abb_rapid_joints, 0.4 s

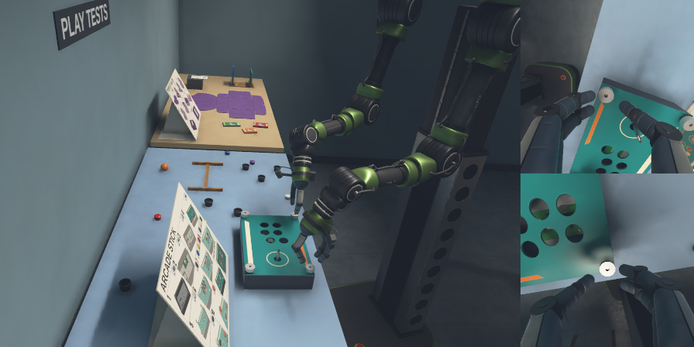R joints -26 10 80 30 -65 127, 505 36 112, -1 -2 -100, -31 -95 2, 35, tips 0 -27 145, 12 25 146, -12 26 146. L joints 10 8 84 7 -53 169, 571 299 113, -2 0 -100, 100 3 -2, 33, tips 0 26 146, 12 -25 147, -12 -25 147. Torso joints 844. Base. Camera 1041 1074 820, -31 -83 -46, -95 31 8
T_ROB_R: MoveAbsJ [-25.7,10.2,80.2,30.0,-64.6,127.1], vmax, fine, tool0;
T_ROB_R: g_MoveTo 34.7;
T_ROB_R: Set_thumb [0.0,-26.6,145.2];
T_ROB_R: Set_index [11.5,24.8,146.4];
T_ROB_R: Set_middle [-11.5,25.5,146.1];
T_ROB_L: MoveAbsJ [10.0,7.5,83.9,6.6,-53.0,169.3], vmax, fine, tool0;
T_ROB_L: g_MoveTo 33.2;
T_ROB_L: Set_thumb [0.0,25.6,145.9];
T_ROB_L: Set_index [11.5,-24.6,146.9];
T_ROB_L: Set_middle [-11.5,-24.8,147.1];
Set_torso [843.7];
Set_base [0.0,0.0,0.0];

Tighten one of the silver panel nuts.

T_ROB_R: MoveAbsJ [-24.9,11.0,73.7,33.8,-60.2,120.8], vmax, fine, tool0;
T_ROB_R: g_MoveTo 28.7;
T_ROB_R: Set_thumb [0.0,-22.5,144.7];
T_ROB_R: Set_index [11.5,21.1,145.9];
T_ROB_R: Set_middle [-11.5,23.5,146.1];
T_ROB_L: MoveAbsJ [10.0,7.3,78.7,6.5,-46.3,169.9], vmax, fine, tool0;
T_ROB_L: g_MoveTo 30.1;
T_ROB_L: Set_thumb [0.0,24.6,146.0];
T_ROB_L: Set_index [11.5,-22.6,146.9];
T_ROB_L: Set_middle [-11.5,-22.8,147.1];
Set_base [-0.1,0.0,0.0];
